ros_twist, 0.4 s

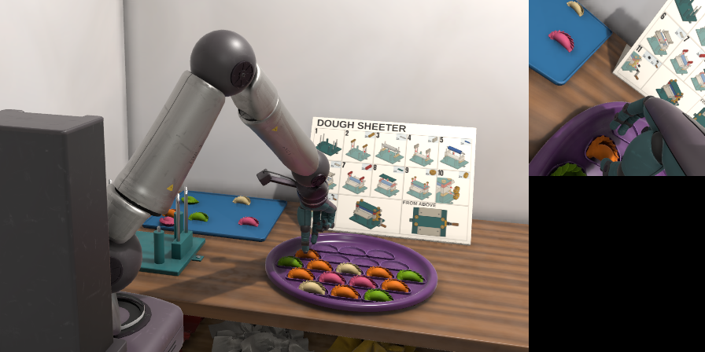R 520 -259 36, 0 0 -100, 100 -5 0, 40, tips 15 19 124, 24 75 126, 7 74 125, -9 40 66, -22 40 59. Base. Camera -701 -413 547, 94 20 -28, 22 -98 3

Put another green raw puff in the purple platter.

twist: {linear: {x: 0.098, y: 0.143, z: 0.076}, angular: {x: 0.00, y: 0.00, z: -0.06}}
gripper: {position: 0.040}
thumb: {thumb_x: 0.000, thumb_y: 0.000, thumb_z: 0.000}
index: {index_x: 0.000, index_y: 0.000, index_z: 0.000}
middle: {middle_x: 0.000, middle_y: 0.000, middle_z: 0.000}
ring: {ring_x: 0.000, ring_y: 0.000, ring_z: 0.000}
little: {little_x: 0.001, little_y: -0.001, little_z: 0.002}
cmd_vel: {linear: {x: 0.000, y: 0.000}, angular: {z: 0.000}}
